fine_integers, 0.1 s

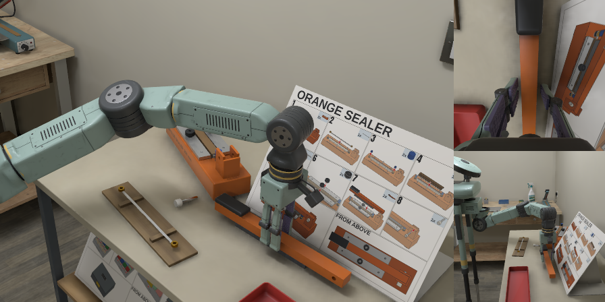R 643 -474 885, 0 0 -100, 100 0 0, 42. Base. Camera -86 -970 1630, 63 56 -53, 68 -73 3
64266,-47445,88544,22253,22155,-26,4165,0,0,0

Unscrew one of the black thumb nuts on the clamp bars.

64302,-47164,91744,22350,22058,-26,4163,-18,-1,0
